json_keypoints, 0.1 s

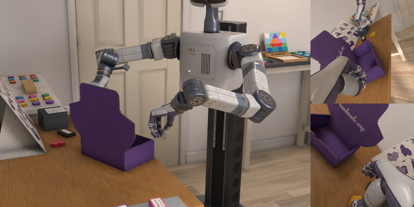R 559 -209 948, 0 1 -100, 97 25 1, 77, tips 15 1 124, 21 92 125, 4 93 125, -13 93 122, -28 94 107. L 627 202 952, 3 -17 -98, -16 97 -18, 0, tips 15 -45 122, 23 -53 126, 4 -50 125, -13 -51 122, -27 -53 110. Base. Camera 1713 1162 1493, -71 -64 -28, -67 74 0
{"right": {"points": [558.0, -209.2, 1067.5, 511.7, -220.5, 947.2, 605.5, -196.6, 947.8], "thumb": [14.6, 0.8, 124.5], "index": [20.8, 92.5, 125.2], "middle": [3.8, 92.8, 124.8], "ring": [-12.5, 93.2, 121.7], "little": [-28.0, 94.2, 107.4]}, "left": {"points": [623.1, 222.9, 1070.5, 625.1, 211.8, 950.6, 628.2, 192.4, 954.1], "thumb": [14.6, -44.8, 122.0], "index": [22.5, -53.1, 125.9], "middle": [4.3, -50.2, 124.9], "ring": [-12.8, -50.5, 121.8], "little": [-27.4, -52.9, 109.6]}, "base": [0.0, 0.0, 0.000]}

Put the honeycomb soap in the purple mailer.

{"right": {"points": [559.2, -228.7, 1063.4, 511.1, -232.3, 943.3, 607.7, -224.1, 943.5], "thumb": [14.7, 0.9, 124.5], "index": [20.7, 92.7, 125.1], "middle": [3.8, 93.0, 124.8], "ring": [-12.5, 93.4, 121.7], "little": [-27.8, 94.7, 107.1]}, "left": {"points": [623.4, 222.4, 1070.2, 625.3, 211.4, 950.3, 628.4, 192.0, 953.8], "thumb": [14.4, -44.6, 121.4], "index": [21.7, -52.2, 125.9], "middle": [3.3, -50.2, 124.9]}}
